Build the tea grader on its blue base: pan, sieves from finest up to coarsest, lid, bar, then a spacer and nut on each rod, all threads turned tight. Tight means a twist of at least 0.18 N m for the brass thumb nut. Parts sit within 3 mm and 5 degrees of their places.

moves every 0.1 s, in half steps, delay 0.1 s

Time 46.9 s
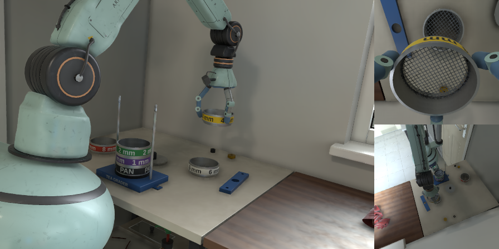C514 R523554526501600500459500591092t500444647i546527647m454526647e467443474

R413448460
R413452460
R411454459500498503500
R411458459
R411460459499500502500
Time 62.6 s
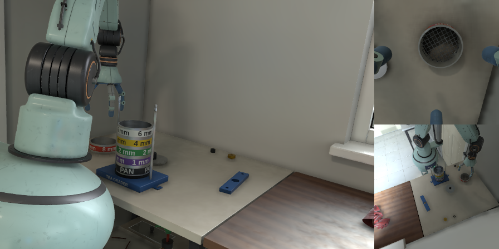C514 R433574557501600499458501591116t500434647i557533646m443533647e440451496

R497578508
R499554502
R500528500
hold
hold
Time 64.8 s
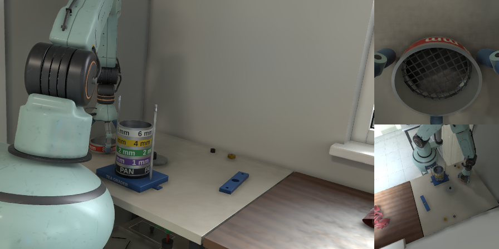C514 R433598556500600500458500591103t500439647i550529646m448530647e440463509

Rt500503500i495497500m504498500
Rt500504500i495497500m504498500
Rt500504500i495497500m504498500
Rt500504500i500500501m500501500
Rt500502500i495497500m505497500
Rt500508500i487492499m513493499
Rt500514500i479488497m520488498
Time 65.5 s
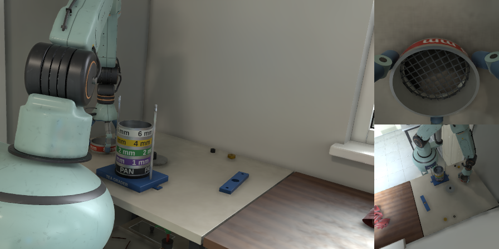C514 R433598556500600500458500591093t500443647i545525647m452527647e440463509

Rt500515500i479489497m520489498
R500496500t500515499
R500490500
R500476500
R500460500
R500460500
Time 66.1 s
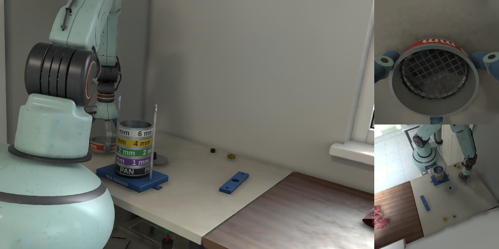C514 R433594556500600500458500591092t500444647i545526647m452527647e440460506

R500478500
hold
hold
R501480498
R502456497
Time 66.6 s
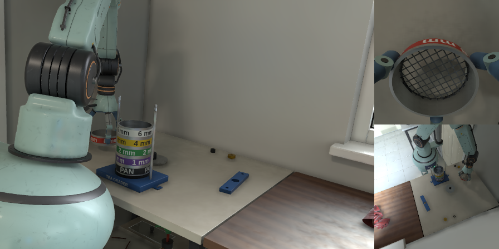C514 R433589556500600500458500591092t500444647i545526647m452527647e440458503

R505430489
R511412478
R518404468
R522402462
R527406455
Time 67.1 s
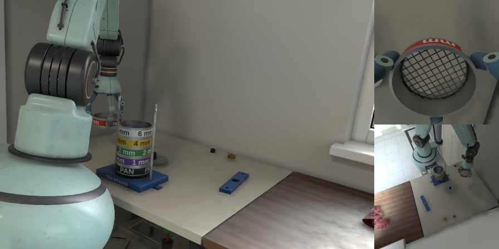C514 R437566550500600500458500591092t500444647i545526647m452527647e442444486

R530408450
R531414446
R533418443
R537420438
R538426433
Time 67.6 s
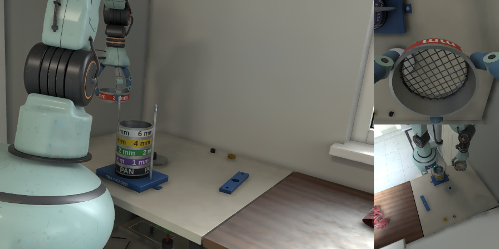C514 R444545537500600501458499591092t500444647i545526647m452527647e444434461

R541430429
R543436425
R547446420
R549460417
R550486416m521490498
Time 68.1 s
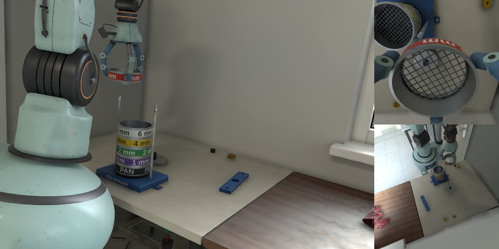C514 R457527514500600501458499591092t500444647i545526647m452527647e440430436

R547518420
R537554438
R527584458
R515596479
R506596492
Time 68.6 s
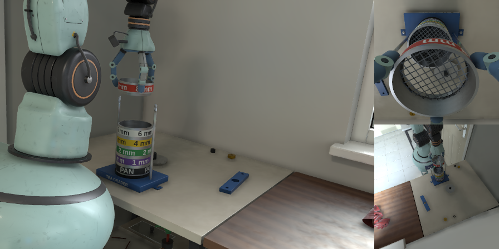C514 R465540500499600500458499591092t500444647i545526647m453527647e436430435

R501578498
R501554498
R501528498
R500508500
hold
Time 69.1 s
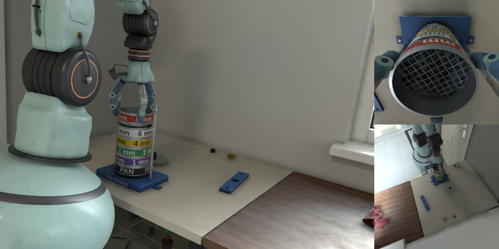C514 R466556499500600500458500591092t500444647i545526647m453527647e440431445

hold
R500506500
R500512500
R500516500
R500514500
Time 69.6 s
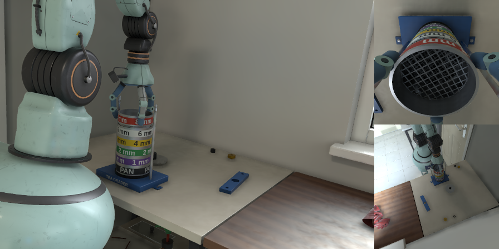C514 R466558499500600500458500591092t500444647i545526647m453527647e441431447

R500508500
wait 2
Rt500507500i489495499m511495500
R500500500t500500501i500500501m500500501
Rt500498500i502501500m498501500
R500500500t500496500i503502500m497502500
Rt500490499i511506499m492505499
R500494500i511506500m491505500
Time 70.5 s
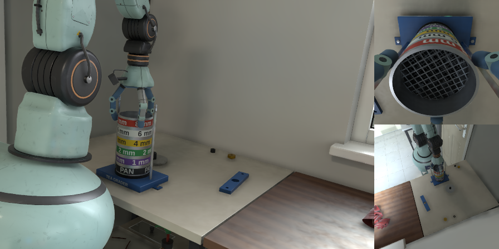C514 R466559499500600500458500591103t500439647i549529647m448530647e441431447

R500478500t500495500m494503500
R500458500i503502500m498501500
R500432500
R502414504500502500500
R507418522500506500500
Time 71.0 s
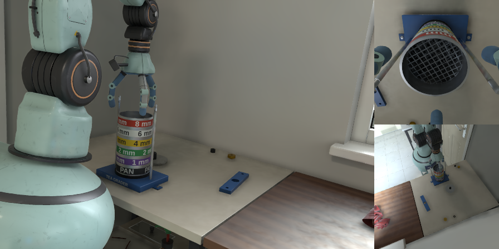C514 R466544500500600501459500591116t500434647i557533647m443533647e436430436

R513436544499508502500
R522470569499510502500
R529506587500512500500
R530534593500514500500
R526552587500514500500
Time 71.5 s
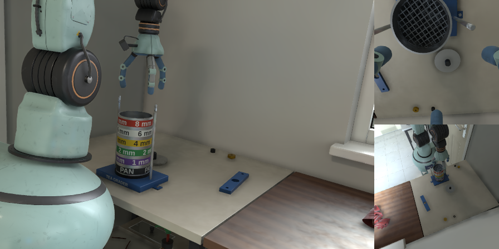C514 R472539518500600499468500595117t500434647i557533647m443533647e443431451

R523564578501514498500
R522572572503514500500
R520580566503514500500
R518588557503514500500
R514596542501514498500
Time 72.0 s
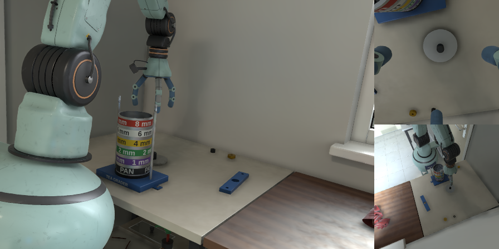C514 R477559537500600499481500598116t500434647i557533647m443533647e453440476

R510598527501514498500
R504600515503514500500
R502596504502512501500
R500578500
R498552499
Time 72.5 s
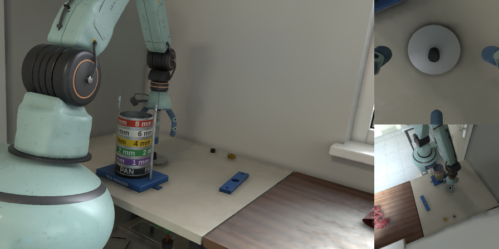C514 R479584541500600499491501600116t500434647i557533647m443533647e460452493

R498528499501502498500
hold
hold
hold
R500510493t500514500i490494500m510494500
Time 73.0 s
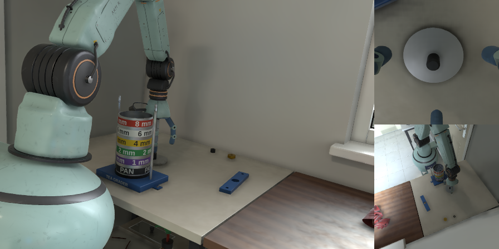C514 R479588541500600500492500600116t500434647i557533647m443533647e461454495

R501524488
R500536490i490494500m510494500
R500540497i490494500m510494500
R500536500i490494500m510494500
R500526500t500503500i490494500m510494500
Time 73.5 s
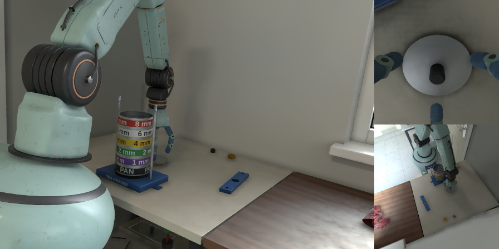C514 R479597539500600500492500600081t500448647i541523647m459523647e463459499

R500512500t500507500i490494500m510494500
Rt500511500i489494500m511494500
R500500500t500512500i489494500m511494500
Rt500512500i490494500m510495500
Rt500512500i495497500m505497500
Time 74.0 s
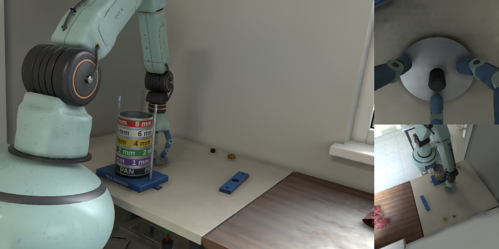C514 R479598539500600500492500600048t500464647i526515647m474515647e463460500

Rt500503499i498499499m502499499
Rt500505498i492496497m508495497
Rt500508497i487493495m513492495
Rt500503501i497498501m503498501
Rt500501501i500500502m500500502
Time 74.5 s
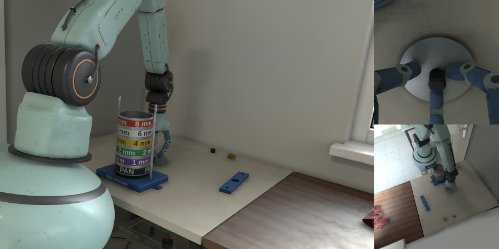C514 R479598539500600500492500600027t500473645i516510644m484509644e463460500

Rt500501502i501500503m500500503
Rt500504501i498498501m503499501
Rt500504500i496498500m504498500
Rt500505500i495497500m505497500
Rt500505500i495498500m505497500
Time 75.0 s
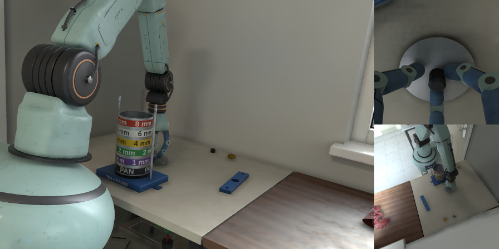C514 R479598539500600500492500600022t500477647i515509647m485508647e463460500

Rt500505500i499500500m502499500
Rt500505500i500500499m500500499
Rt500505500
Rt500505500
Rt500502499i497499499m503498499
Rt500505497i490494496m510494496
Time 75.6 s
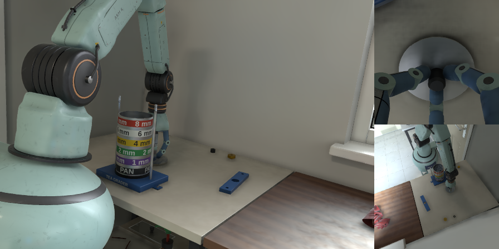C514 R479598539500600500492500600018t500484647i515509647m485508647e463460500

Rt500510494i484491491m516491491
Rt500512494i483490490m517491490
hold
R500494500i484491491
R500484500
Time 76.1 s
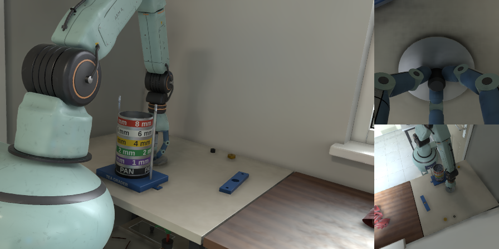C514 R479598539500600500492500600015t500484646i514508646m487507646e463459500

R500468500
R500456500
R500466500
hold
hold
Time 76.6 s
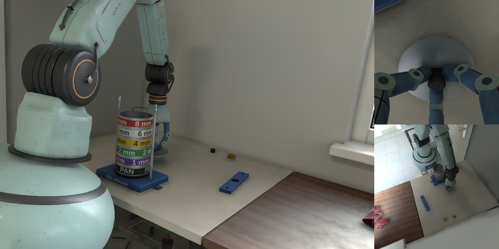C514 R479590539500600500492500600015t500484646i514508646m487507646e461455495

hold
R500478500
R500452500500498500500
R500426500500494500500
R500406497500490500500
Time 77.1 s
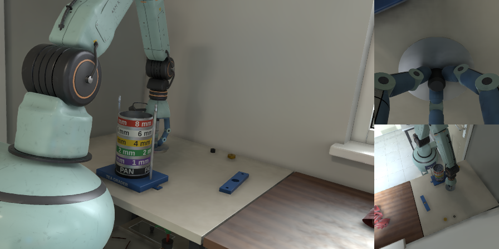C514 R479584539500600500491500600015t500484646i514508646m487507646e459450490

R497396490500488500500
R494394484500486500500
R491396471499486502500
R487400459499486502500
R485408445500486500500
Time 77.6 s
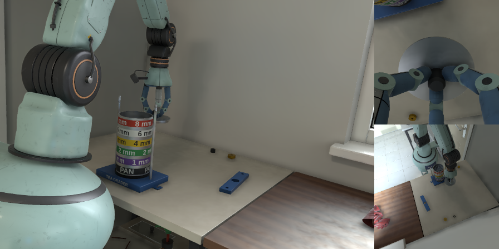C514 R477553533500600500478500597015t500484646i514508646m487507646e451437470

R480418434500486500500
R477426425498486499500
R476440417497488500500
R473462407499488502500
R473488407499486502500i485491491m516493491
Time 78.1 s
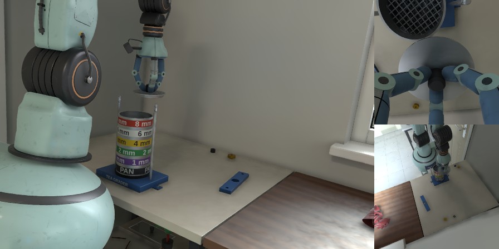C514 R471536512500600501466499594015t500484646i514508646m487507646e439430443

R477528422497488500500
R482558446498490499500
R493564473498494499500
R499550492
R500528500499498502500
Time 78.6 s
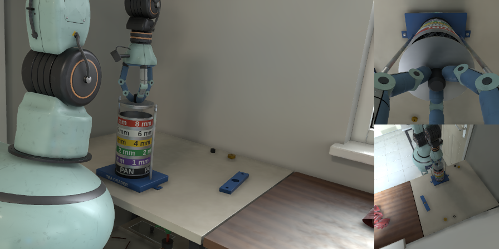C514 R467547499500600500459500591015t500484646i514508646m487507646e437430439

R500508500
hold
hold
R499506502
R499512502
